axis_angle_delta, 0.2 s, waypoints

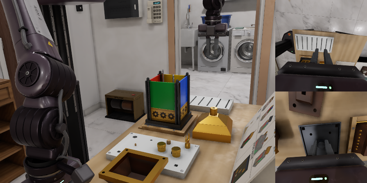R 441 -560 10, 0 0 -100, -1 -100 0, 25. L 534 276 207, 0 1 -100, 100 0 0, 18. Base. Camera 758 -798 376, -47 83 -29, 88 47 -6

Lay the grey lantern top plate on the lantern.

right position: -0.1 0.2 12.1; rotation: 0.37 -0.90 0.24 0.3; gripper: 0.0
left position: 0.0 0.0 0.1; rotation: -0.80 -0.06 0.60 0.3
base: 0.0 0.0 0.0
